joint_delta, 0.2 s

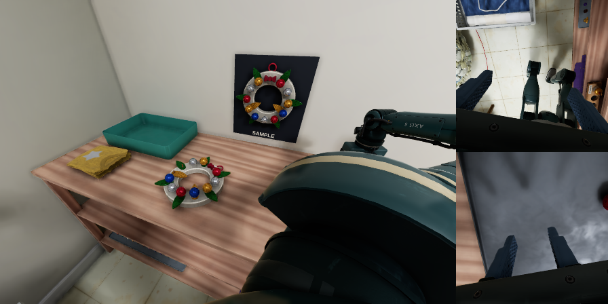R joints 72 134 -96 88 -76 72 5, 33 -695 96, 1 0 -100, -81 -59 -1, 46. L joints 140 49 -109 110 -53 99 -121, 362 206 346, 0 0 -100, 0 -100 0, 110. Torso joints 338. Base. Head -50 35. Camera 86 -67 504, 53 -63 -57, -77 -64 0

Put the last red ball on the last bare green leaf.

R518489474378525515405500 B500500500
